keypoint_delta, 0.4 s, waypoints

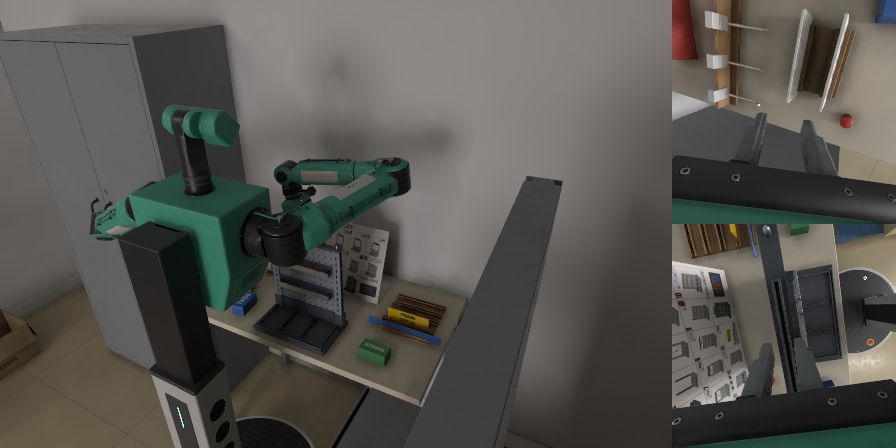R -138 751 1360, 22 97 -12, -49 0 -87, 22. L -492 1035 1594, 18 94 30, -47 35 -81, 36. Base. Camera 1149, -2 48 88, 100 4 0

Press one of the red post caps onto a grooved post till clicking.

R607496483491503485487497487 L501500500500499499500499499 B500500500
